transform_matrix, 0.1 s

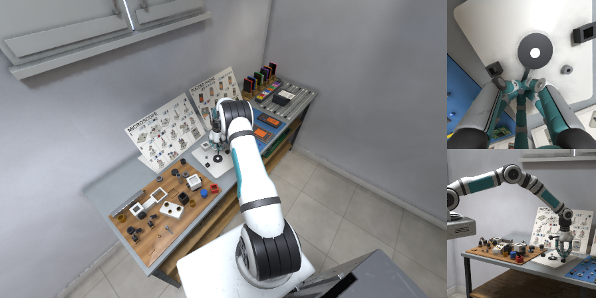R 695 -186 44, -2 1 -100, 90 44 -1, 9, tips 0 -14 146, 12 -4 147, 7 9 147, -7 9 146, -12 -4 146. Base. Camera 12 148 904, 58 -31 -75, -48 -88 0
matrix: -0.438 0.899 -0.019 0.695 0.899 0.438 0.008 -0.186 0.015 -0.014 -1.000 0.044; gripper: 0.009; thumb: 0.000 -0.014 0.146; index: 0.012 -0.004 0.147; middle: 0.007 0.009 0.147; ring: -0.007 0.009 0.146; little: -0.012 -0.004 0.146
base: 0.000 0.000 0.000

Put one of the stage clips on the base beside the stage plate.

matrix: -0.440 0.898 -0.018 0.695 0.898 0.440 0.007 -0.186 0.014 -0.013 -1.000 0.043; gripper: 0.010; index: 0.013 -0.004 0.146; middle: 0.007 0.010 0.147; ring: -0.007 0.010 0.146; little: -0.013 -0.004 0.146
